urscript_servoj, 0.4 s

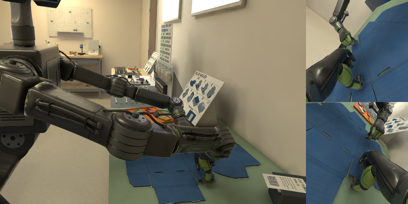R joints 72 27 -84 49 119 -62 -82, 594 -138 8, 8 6 -99, 2 100 6, 28, tips 16 17 107, 16 77 107, 6 43 74, -10 40 66, -21 39 60. L joints 65 21 -73 39 130 -64 -102, 605 78 11, 17 -36 -92, 8 93 -35, 29, tips 16 -16 107, 16 -77 108, 6 -43 74, -10 -40 66, -21 -39 60. Torso joints 452. Base. Camera 273 -841 473, 19 95 -26, 98 -18 4
servoj([1.2610, 0.4649, -1.4697, 0.8565, 2.0789, -1.0773, -1.4288]) # right
rq_move(180) # right
set_thumb([0.016, 0.017, 0.107]) # right
set_index([0.016, 0.077, 0.107]) # right
set_middle([0.006, 0.043, 0.074]) # right
set_ring([-0.010, 0.040, 0.066]) # right
set_little([-0.021, 0.039, 0.060]) # right
servoj([1.1373, 0.3627, -1.2681, 0.6876, 2.2696, -1.1092, -1.7837]) # left
rq_move(177) # left
set_thumb([0.016, -0.016, 0.107]) # left
set_index([0.016, -0.077, 0.108]) # left
set_middle([0.006, -0.043, 0.074]) # left
set_ring([-0.010, -0.040, 0.066]) # left
set_little([-0.021, -0.039, 0.060]) # left
set_torso([0.452])
set_base([0.000, 0.000, 0.0000])

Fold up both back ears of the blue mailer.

servoj([1.2767, 0.4554, -1.4673, 0.8707, 2.0750, -1.0810, -1.4026]) # right
rq_move(219) # right
set_thumb([0.015, 0.021, 0.104]) # right
set_little([-0.020, 0.039, 0.060]) # right
servoj([1.1153, 0.3415, -1.2529, 0.6333, 2.2866, -1.1313, -1.8308]) # left
rq_move(173) # left
set_thumb([0.019, -0.013, 0.106]) # left
set_base([0.000, 0.000, -0.0001])
